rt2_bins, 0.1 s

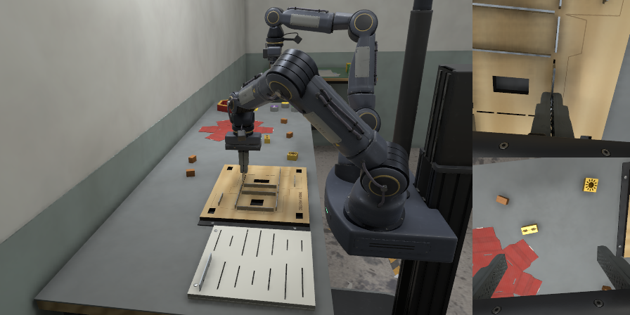R 374 -362 276, 0 0 -100, 0 100 0, 110. L 447 2 41, 0 0 -100, 100 1 0, 1. Base. Camera 282 1065 512, 16 -91 -37, -99 -16 -3

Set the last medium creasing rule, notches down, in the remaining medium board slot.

0 128 128 128 128 128 128 0 128 128 127 128 128 128 255 128 128 128
